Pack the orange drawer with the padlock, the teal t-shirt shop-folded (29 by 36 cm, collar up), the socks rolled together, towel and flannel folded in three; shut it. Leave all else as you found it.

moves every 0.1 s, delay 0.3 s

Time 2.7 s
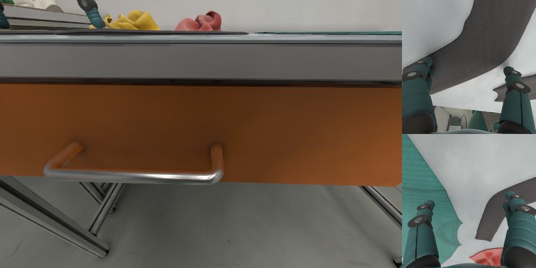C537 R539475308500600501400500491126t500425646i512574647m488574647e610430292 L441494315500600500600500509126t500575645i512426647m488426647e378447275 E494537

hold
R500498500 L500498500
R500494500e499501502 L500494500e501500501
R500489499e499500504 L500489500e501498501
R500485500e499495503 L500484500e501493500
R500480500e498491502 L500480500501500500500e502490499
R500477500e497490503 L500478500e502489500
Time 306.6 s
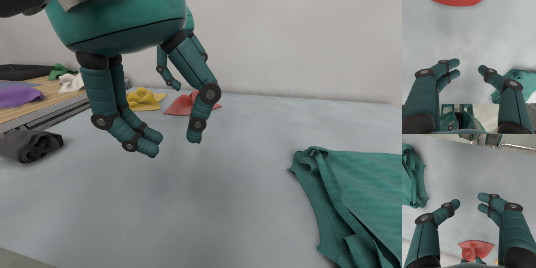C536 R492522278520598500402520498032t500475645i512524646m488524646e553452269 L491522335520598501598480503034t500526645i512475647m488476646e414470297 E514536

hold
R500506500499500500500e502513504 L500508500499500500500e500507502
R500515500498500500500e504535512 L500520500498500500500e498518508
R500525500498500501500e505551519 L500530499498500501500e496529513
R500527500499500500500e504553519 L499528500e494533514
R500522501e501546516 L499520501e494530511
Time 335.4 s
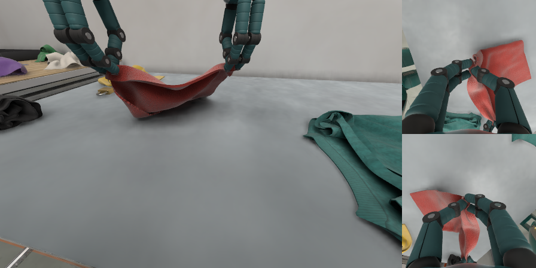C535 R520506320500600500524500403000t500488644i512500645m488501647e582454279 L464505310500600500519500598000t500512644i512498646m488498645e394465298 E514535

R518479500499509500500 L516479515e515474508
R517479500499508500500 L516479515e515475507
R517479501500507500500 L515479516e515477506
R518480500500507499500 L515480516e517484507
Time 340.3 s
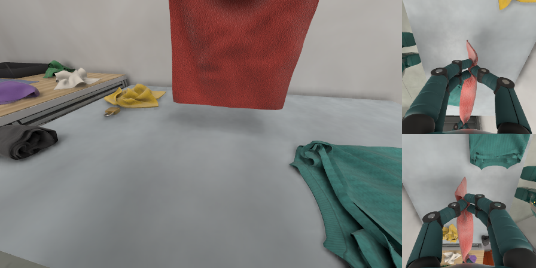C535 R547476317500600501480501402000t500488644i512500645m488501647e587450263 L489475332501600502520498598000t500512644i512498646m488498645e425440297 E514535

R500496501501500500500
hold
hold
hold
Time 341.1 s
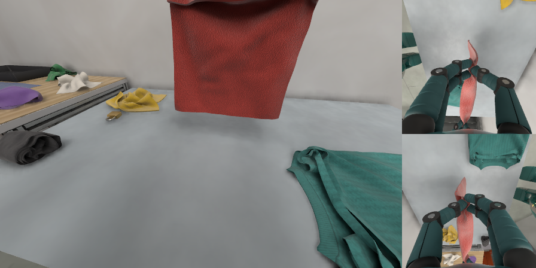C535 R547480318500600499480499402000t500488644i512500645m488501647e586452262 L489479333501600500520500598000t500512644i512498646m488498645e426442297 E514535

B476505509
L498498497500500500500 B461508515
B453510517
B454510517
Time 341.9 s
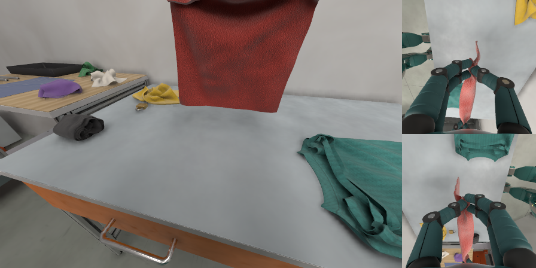C535 R547479317500600500480500402000t500488644i512500645m488501647e587453263 L489479333501600501520499598000t500512644i512498646m488498645e427442298 E514535

hold
hold
hold
hold
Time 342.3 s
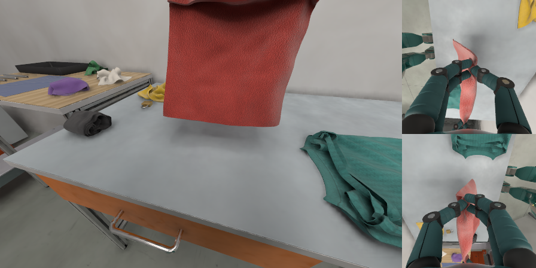C536 R547480318500600499480499402000t500488644i512500645m488501647e586452262 L489479333500600500520500598000t500511644i512498646m488498645e426442297 E514535

hold
hold
hold
hold
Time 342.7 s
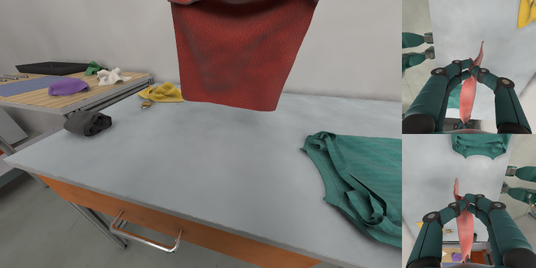C535 R547480318500600499480499402000t500488644i512500645m488501647e586452262 L489479333500600500520500598000t500511644i512498646m488498645e426442297 E514535

R500500500 L500500500
hold
hold
hold
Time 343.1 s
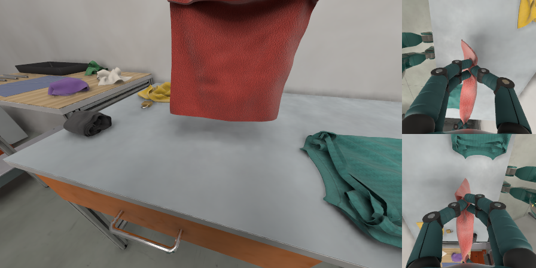C535 R547480318500600500480500402000t500488644i512500645m488501647e586452262 L489479333500600500520500598000t500511644i512498646m488498645e426442297 E514535

hold
hold
hold
hold
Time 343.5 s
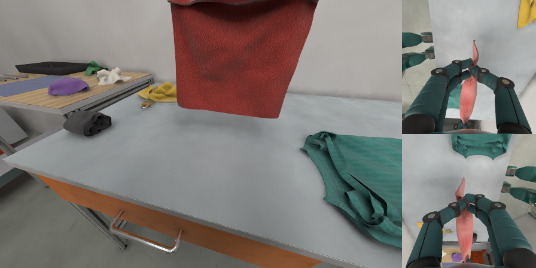C535 R547480318500600500480500402000t500488644i512500645m488501647e586452262 L489479333500600500520500598000t500511644i512498646m488498645e426442297 E514535

hold
hold
hold
hold
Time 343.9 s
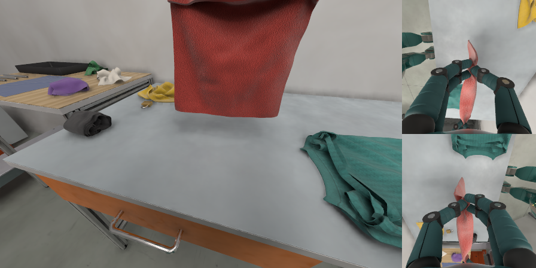C535 R547480318500600500480500402000t500488644i512500645m488501647e586452262 L489479333500600500520500598000t500511644i512498646m488498645e426442297 E514535

hold
hold
R503503501 L503503501
R507507502500501500500e506499497 L507507502500501500500e505498500
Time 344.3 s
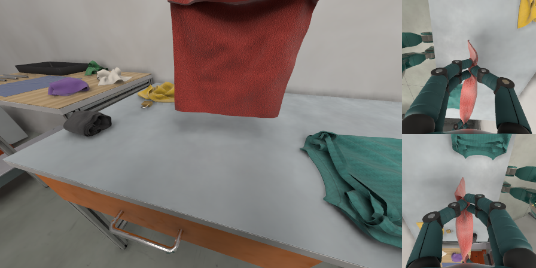C535 R547480318500600500480500402000t500488644i512500645m488501647e586452262 L489479333500600500520500598000t500511644i512498646m488498645e426442297 E514535

R511511502500502500500e511497495 L511513503e507497500
R514513502e513497493 L513515503500502500500
R514517502500502500500e513499493 L513517502500502500500
R513518501500502500500e513499493 L512518501500502500500
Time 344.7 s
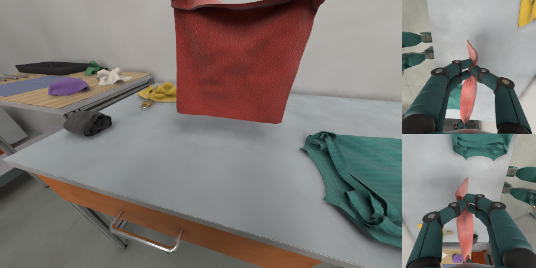C535 R550483318500600500479500402000t500488644i512500645m488501647e588452261 L492482334500600500521500598000t500511644i512498646m488498645e428441297 E514535

R510518500500502500500e511500493 L510519501
R508517500501502500500e509503494 L508519500500502500500
R505518499501502500500e508507496 L505519499
R502520498500502501500 L502520498500502500500
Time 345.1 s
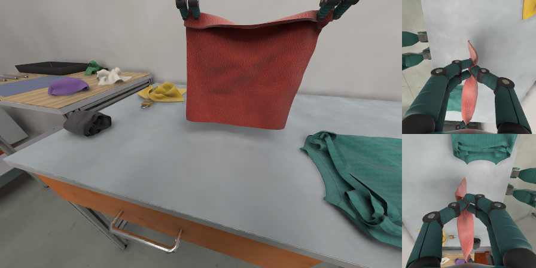C535 R556491319500600500476500403000t500488644i512500645m488501647e594452258 L497491334500600500524500597000t500512644i512498646m488498645e432445299 E514535

R499519494 L499519494
R498517489 L497517489
R497517486 L496517486
R496516486 L496517486
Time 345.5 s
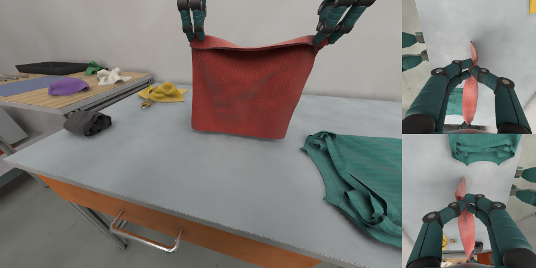C536 R557499317499600500474500403000t500488644i512500645m488501647e597455256 L498499333500600500526500597000t500512644i512498646m488498645e431449299 E514535

R496515486 L496516486
R497516485 L495515486
R496515484 L495514485
R496514484 L496514484
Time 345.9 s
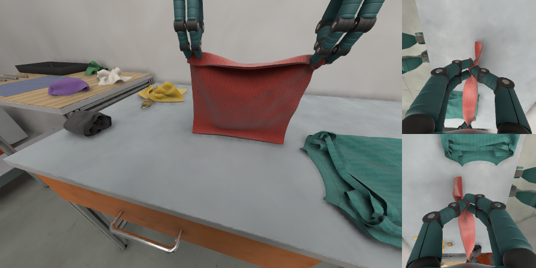C535 R555507310500600500474500403000t500488644i512500645m488501647e601460254 L496507326500600500526500597000t500512644i512498646m488498645e427453299 E514535

R496514484 L496514483
R496514483 L496514483
R496514483499500500500 L496514483
R496513483 L495513483
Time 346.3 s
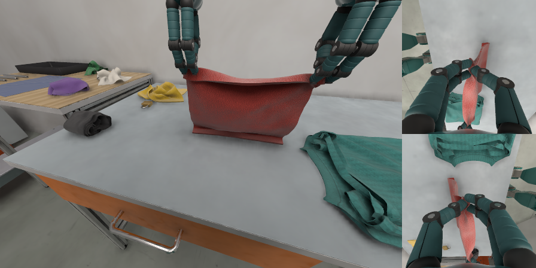C535 R553513304500600501474500403000t500488644i512500645m488501647e605464251 L494513320500600500526500596000t500512644i512498646m488498645e422455299 E514535

R496513483 L495514483
R496514483 L495514484e493510499
R496514484e505504495 L495514484e494511499
R496514484 L496514484
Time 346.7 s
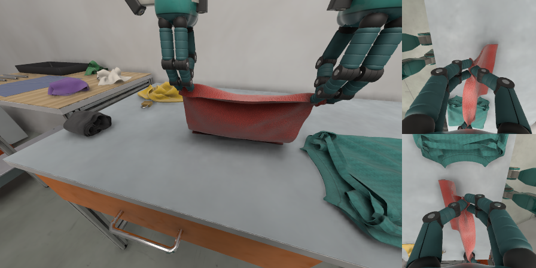C535 R551519297500600500474500403000t500488644i512500645m488501647e608467248 L493519312500600500526500596000t500512644i512498646m488498645e418458298 E514535

R496514484 L496513484
R496515483 L496514484
R496514484 L496515484
R495514484500501500500 L495515484
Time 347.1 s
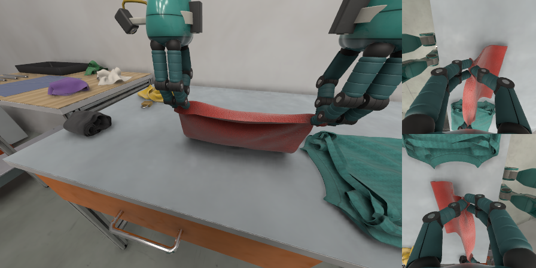C535 R550525289500600500474500403000t500488644i512500645m488501647e610470246 L490525305500600500526500596000t500512644i512498646m488498645e415462298 E514535

R495515484 L495514484
R496514484 L496514484500499500500
R497514484 L496514484
R496514484 L496515484
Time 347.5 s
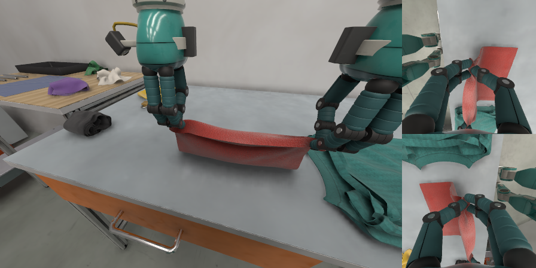C535 R547531282500600500474500404000t500488644i512500645m488501647e611473244 L488531298500600499526500596000t500512644i512498646m488498645e413465297 E514535

R496515484 L496515484
R496515484 L496514484
R496513485 L496513485
R496512486 L496512487
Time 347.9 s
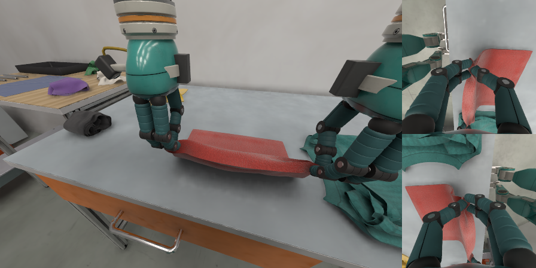C535 R546538275500600500474500403000t500488644i512500645m488501647e612477242 L487538291500600500526500597000t500512644i512498646m488498645e412469296 E514535

R497509490 L497510490
R498506493 L498507493
R499503496 L499503496
hold
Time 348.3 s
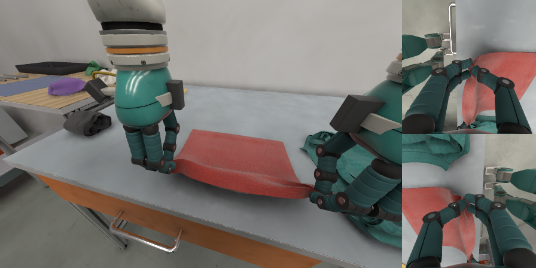C535 R544543269500600500474500403000t500488644i512500645m488501647e613481241 L485543285500600500526500597000t500512644i512498646m488498645e411473296 E514535

hold
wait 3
L500500501
hold
hold
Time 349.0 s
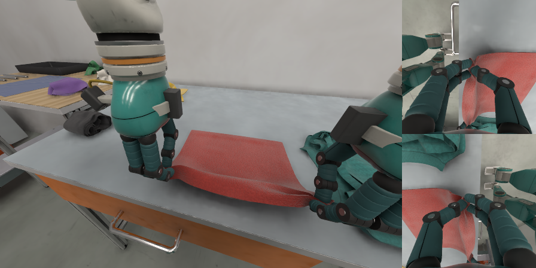C535 R544544268499600500474500403000t500488644i512500645m488501647e613481241 L485544284501600500526500597000t500512644i512498646m488498645e411473296 E514535

hold
R500502501498500500500 L501501501499500501500
R501503503496500501500 L501503502497500502500
R501505505494500501500 L501505504494500502500
R501506506492500502500 L502506505491501502500
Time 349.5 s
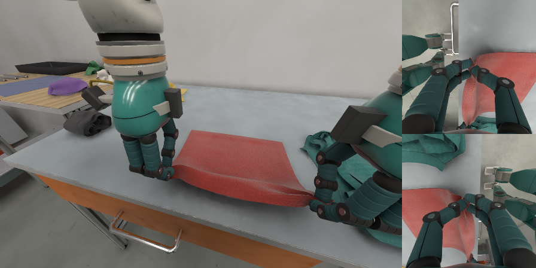C535 R544544268499600499474499403000t500488644i512500645m488501647e612481241 L485544284500600499526501597000t500512644i512498646m488498645e411474296 E514535

R501506507491500502500 L502506507490501502500
R501506508490500503500 L502506508490500503500
R501506509489500503500 L503506509490500503500
R502507510489500503500 L504506510490500502500
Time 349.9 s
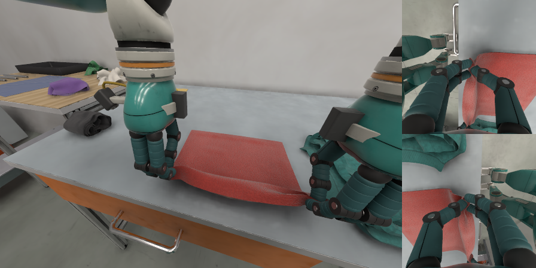C535 R544546270497599489474489404000t500488644i512500645m488501647e611483242 L485546286497599489526511596000t500511644i512498646m488498645e413475296 E514535

R502506512490500503500 L504506510489500502500
R502505512490500502500 L503505511489500503500
R503504513490500502500 L504504513490500503500
R503505514490500503500 L504504514490500502500
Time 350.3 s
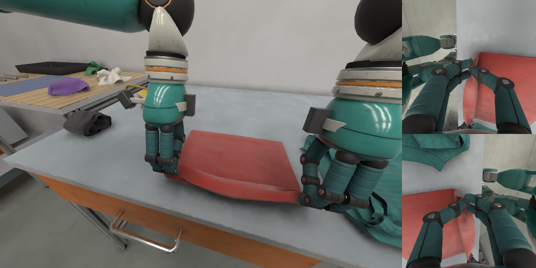C535 R545549274493596473475472407000t500488644i512500645m488501647e607485245 L487549290493596474525527593000t500511644i512498646m488498646e418478297 E514535

R503505514490499503500 L504505514490500502500
R503505514490499502500 L504506514490501503500
R503505514490500502500 L504505514490501503500
R503506514491500502500 L504505514491500503500
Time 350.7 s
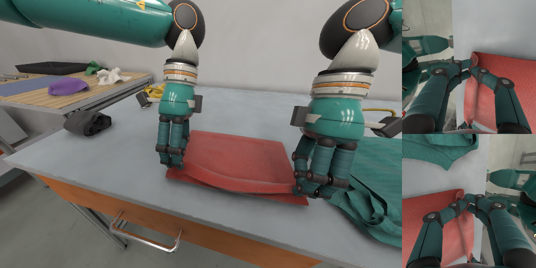C535 R546551280488589456477455414000t500488644i512500645m488501647e601487250 L488551296488589456523545586000t500511644i512498646m488498646e425482298 E514535

R503506514492500502500 L504506514492500502500
R503505512492500502500 L503505512492500502500
R502503509494500502500 L502504509494500502500
R501502507496500501500 L502503506496500501500
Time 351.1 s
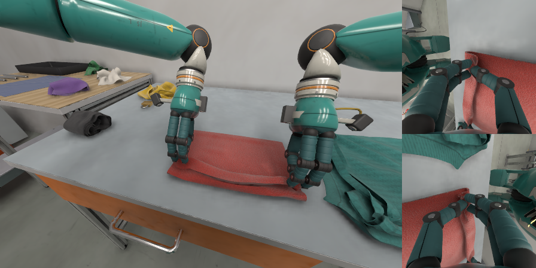C535 R547553285486582445479443420000t500488644i512500645m488501647e591490256 L490553301485582445521557579000t500511644i512498646m488497646e436485298 E514535

L501501503
R500501501
L500500500500500500500
hold
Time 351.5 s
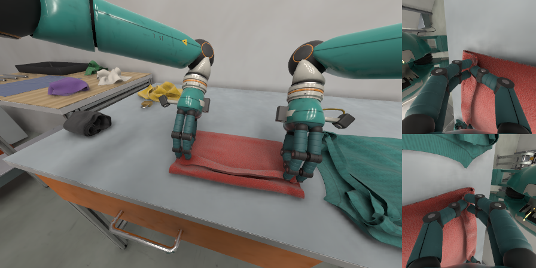C535 R548554289484577438480436426000t500488644i512500645m488501647e585491258 L491554304483577438520564574000t500511644i512498646m488497646e443487297 E514535

hold
R501501501504500499500m500479488 L500501501504500499500t500477488i500519490
R501501501508500498500t500517492i500491494m500487492 L500502502508500498500t500483491i500512493m500511493
R500501501509501498500t500505498i500504499m500502497 L500501502510500498500t500495498i500498498m500498498
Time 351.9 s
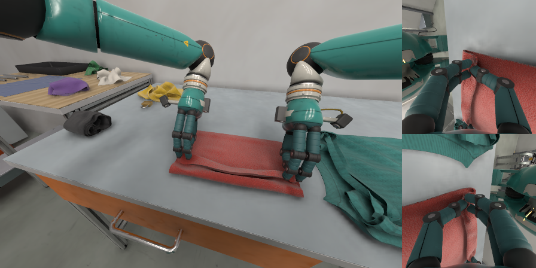C535 R548554289484577438480436426000t500488644i512500645m488501647e585491259 L491554304483577438520564574000t500511644i512498646m488497646e443487297 E514535

R500502501510501498500t500497502i500513502m500512500e515493494 L500501501510500498500t500504501i500489500m500489500
R501502502510500497500t500495502i500514502m500513500 L500501502510499497500t500506502i500488501m500488501
R501501502510500497500t500494502i500513501m500512500 L500502503510499497500t500507502i500489501m500490501
R500502502510500498500i500506500m500506500 L500502502510500497500t500504501i500495501m500495501
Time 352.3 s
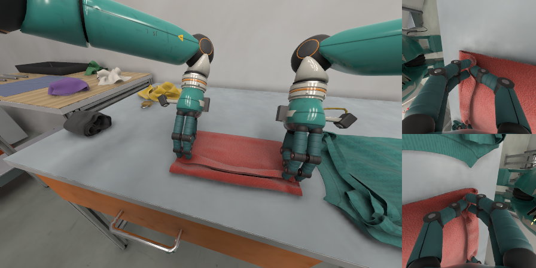C535 R548555290486585449478447418000t500489643i512505645m488506646e591489256 L491555305486585450522552582001t500511644i512493646m488493645e437485298 E514535

R501501502510500498500t500499500i500501500m500501500 L501501502510500498500t500501500i500499500m500499500
R501500502510500498500 L501500503510500498500m500501500
R501501502509500498500t500503499i500498500 L501500502509500497500t500497499i500502499
R501501502505501498500t500508497i500495498m500495498 L500500501505500498500t500493498i500505499m500504499
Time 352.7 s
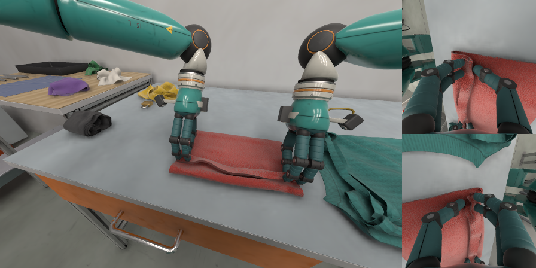C535 R549556291490592463476462411015t500484645i512516646m488516646e596487253 L491556307490592463524538589016t500517645i512484647m488484646e431482298 E514535

Rt500510496i500493497m500493497 Lt500500501i500501500m500500501
R500500501500500500500t500507498i500495498m500495498 Lt500502501
Rt500494503i500503502m500503502 Li500498501m500499501
Rt500491504i500505503m500505503
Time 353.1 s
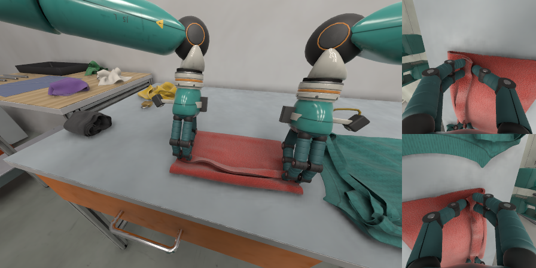C535 R549556292492595471475470408003t500491642i512511645m488511645e599486252 L491556307492595471525530592011t500514645i512487646m488486646e428481298 E514535

Rt500490503
Rt500496501m500501501
Rt500499500i500501500
R500500500501500500500m500499499 L500500501501500500500
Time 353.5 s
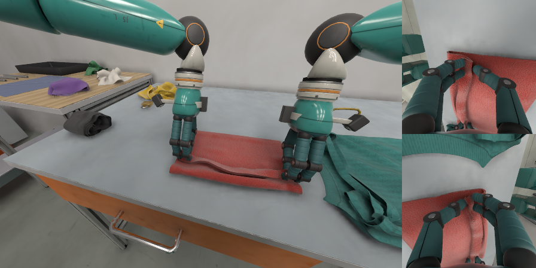C535 R549556292492595471475470408015t500483646i512515647m488515647e599486252 L491556308492595471525530592014t500516646i512485647m488485647e428481298 E514535

R500500502503500499500 L501500502503500500500
R501500504505500499500 L501500504505500499500
R502500507508500498500 L502500507508500498500
R502500509511500497500 L502500509511499497500
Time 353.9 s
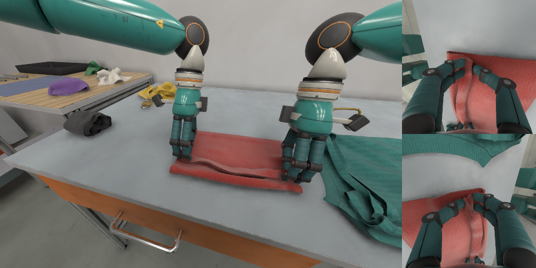C535 R549556293493596473475472407014t500484646i512515647m488515647e599486252 L492556308492596473525528593014t500516646i512485647m488485647e428481298 E514535

R503499510512500497500 L503500511512499497500
R503499511511500497500 L503499512511500497500
R503499513509500498500 L503498513510500497500
R503497514507500498500 L503497513508500498500
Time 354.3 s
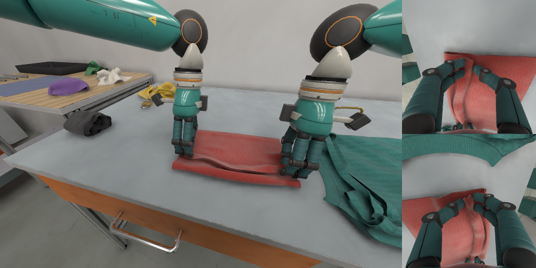C535 R550556297497599487474487404015t500483646i512515647m488515646e602485250 L493556312496599487525513596014t500516646i512485647m488485647e425479298 E514535

R503496513505500499500 L503496513505500499500
R503495511504500499500 L503495512503500499500
R503494511 L503494511
R503492511 L503493511
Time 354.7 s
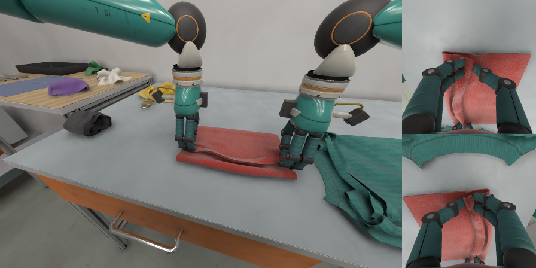C535 R552555303499600499474499403015t500483646i512515647m488515646e602484250 L494555319500600499526501597014t500516646i512485647m488485647e424478298 E514535

R503491511 L502492511
R503491511 L502491510
R502490510 L503489509
R502488509 L502488509
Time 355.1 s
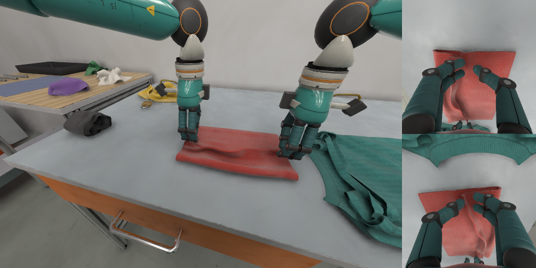C535 R553551308500600500474500403015t500483646i512515647m488515646e601482252 L495551324500600500525500597014t500516646i512485647m488485647e426476299 E514535

R502488508 L501489508
R502489506 L501489507
R501491505 L502491505
R501494504 L501494503
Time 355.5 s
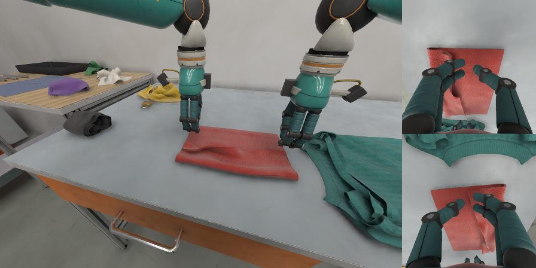C535 R554546312500600500474500403015t500483646i512515647m488515646e600479253 L496547327500600500525500597014t500516646i512485647m488485647e428474299 E514535

R500497501 L500497501
hold
R500500500
hold
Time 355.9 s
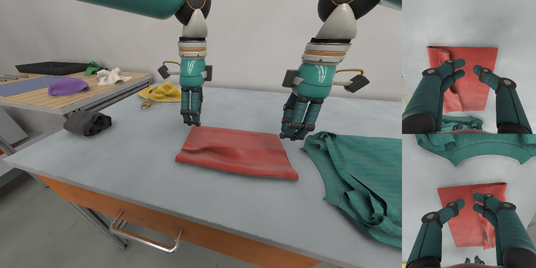C535 R555544313500600500474500403015t500483646i512515647m488515646e599478254 L497544328500600500525500597014t500516646i512485647m488485647e428473300 E514535

hold
Rm500501501
R500501503t500494500i500506500m500506501 L502501498501500500500t500509500i500491500m500491500
R501502507m500506500 L505501495502500500500t500517500i500483500m500483500
R502504511 L508501492503500499500t500516500i500483500m500483500e501497501
R503505514 L510501489503500499500
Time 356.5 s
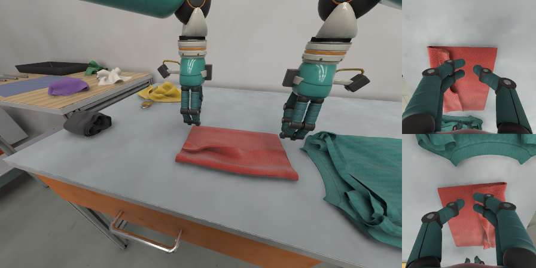C535 R555544314500600500474500403020t500481646i512518647m488517647e599478254 L497544328500600501525499597022t500520646i512481647m488481647e428472300 E514535

R503506516 L511502487503500499500
R503506518 L512502486504501499500
R504506518 L513502486504500499500
R504506517 L513502486504500499500
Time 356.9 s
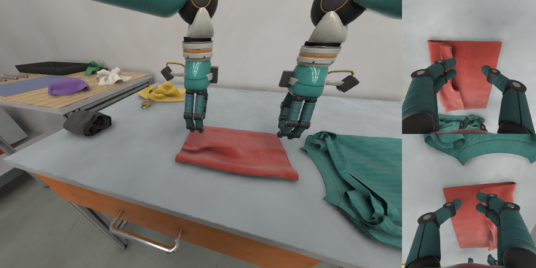C535 R556546319500600500474500403026t500478646i512521647m488521647e595479257 L501545324501600505525495597049t500533646i512467647m488468647e429472300 E514535

R503506517 L512502487504500499500
R503505515 L511502488504500499500
R502504512 L508502491503500499500
R501503508 L506501493
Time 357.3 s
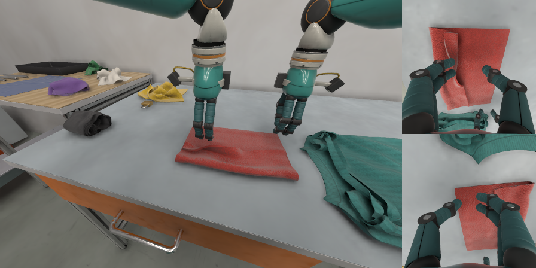C535 R558549328500600500474500403026t500478646i512521647m488521647e588480260 L507546317503599512526487596050t500534646i512467647m488467647e432472300 E514535

R500502504
hold
L500500500
hold
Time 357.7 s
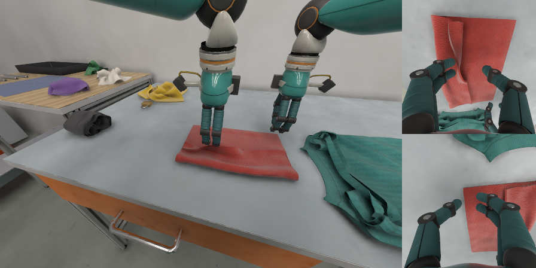C535 R558550331500600500474500403026t500478646i512521647m488521647e584481262 L509546315504599514526485596050t500534646i512467647m488467647e434473300 E514535

R501501500
R501505501
R501510501
R501512501
R500511501
R500507501
